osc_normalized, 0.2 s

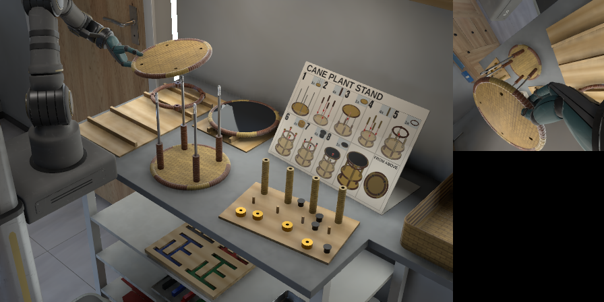R 411 61 296, 34 -91 24, 8 -23 -97, 2, tips 14 42 102, 17 57 104, 4 56 104. Base. Camera -636 -1238 1005, 62 57 -53, 68 -74 1

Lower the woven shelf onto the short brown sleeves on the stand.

[-0.002, -0.002, 0.001, 0.000, 0.000, 0.000, 1.00, 0.000, 0.000, 0.000, 0.000, 0.000, 0.000, 0.000, 0.000, 0.000, -0.123, -0.304, -0.006]
